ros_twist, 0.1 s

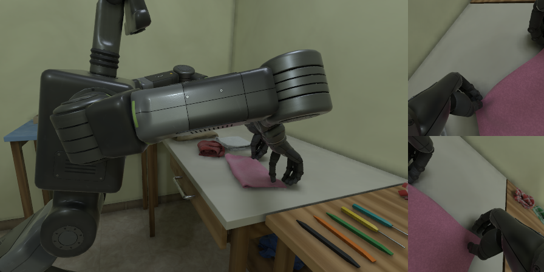R 568 -45 820, -11 0 -99, 99 1 -11, 28, tips 15 26 124, 21 69 125, 4 68 125, -12 69 122, -27 71 109. L 593 160 817, -22 4 -97, -96 17 22, 0, tips 15 -38 125, 21 -52 126, 4 -52 126, -12 -47 121, -28 -49 109. Base. Camera 136 -632 1139, 27 93 -26, 96 -27 4

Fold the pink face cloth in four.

right_twist: {linear: {x: 0.000, y: 0.000, z: -0.013}, angular: {x: 0.00, y: 0.00, z: 0.00}}
right_gripper: {position: 0.028}
right_thumb: {thumb_x: 0.000, thumb_y: 0.000, thumb_z: 0.000}
right_index: {index_x: 0.000, index_y: 0.000, index_z: 0.000}
right_middle: {middle_x: 0.000, middle_y: 0.000, middle_z: 0.000}
right_ring: {ring_x: 0.000, ring_y: 0.000, ring_z: 0.000}
right_little: {little_x: 0.000, little_y: 0.000, little_z: 0.000}
left_twist: {linear: {x: 0.000, y: 0.000, z: 0.000}, angular: {x: 0.00, y: 0.00, z: 0.00}}
left_gripper: {position: 0.000}
left_thumb: {thumb_x: 0.000, thumb_y: 0.000, thumb_z: 0.000}
left_index: {index_x: 0.000, index_y: 0.000, index_z: 0.000}
left_middle: {middle_x: 0.000, middle_y: 0.000, middle_z: 0.000}
left_ring: {ring_x: 0.000, ring_y: 0.000, ring_z: 0.000}
left_little: {little_x: 0.000, little_y: 0.000, little_z: 0.000}
cmd_vel: {linear: {x: 0.000, y: 0.000}, angular: {z: 0.00}}
